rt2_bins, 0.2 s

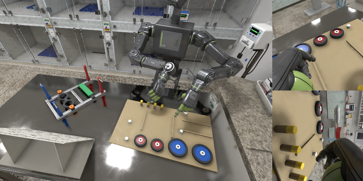R 594 15 89, 29 -64 -72, 91 41 0, 27, tips 15 17 124, 15 76 125, 6 44 74, -10 40 66, -21 39 60. L 614 194 110, 1 -39 -92, -100 -7 2, 72, tips 15 12 123, 15 -106 124, 6 -44 74, -10 -40 66, -21 -39 60. Base. Camera 1178 173 725, -67 -28 -69, -40 92 1

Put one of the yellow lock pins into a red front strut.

0 128 130 116 130 129 128 198 128 129 128 128 127 128 128 128 128 128 128 128 128 128 128 128 128 128 128 128 128 63 128 128 128 128 128 128 128 128 128 128 128 128 128 128 128 128 128 128
